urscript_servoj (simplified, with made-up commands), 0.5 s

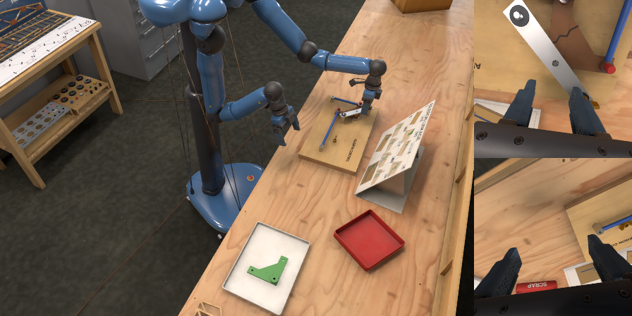R joints 0 -7 140 0 -112 18, 411 -215 169, 36 0 -93, 28 95 10, 94. L joints -7 44 55 0 -99 2, 673 145 109, 0 0 -100, 9 100 0, 48. Torso joints 838. Base. Camera 689 -1325 1286, -29 61 -74, 92 39 -3
right: servoj([-0.0046, -0.1147, 2.4387, -0.0048, -1.9613, 0.3068])
right: rq_move(0)
left: servoj([-0.1189, 0.7702, 0.9626, -0.0017, -1.7349, 0.0284])
left: rq_move(125)
set_torso([0.838])
set_base([0.000, 0.000, 0.0000])

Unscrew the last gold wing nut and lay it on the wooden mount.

right: servoj([-0.0090, -0.1155, 2.4413, -0.0072, -1.9626, 0.3097])
left: servoj([-0.0772, 0.9317, 0.6588, 0.0045, -1.5923, -0.2052])
left: rq_move(126)
set_base([0.000, 0.000, -0.0002])
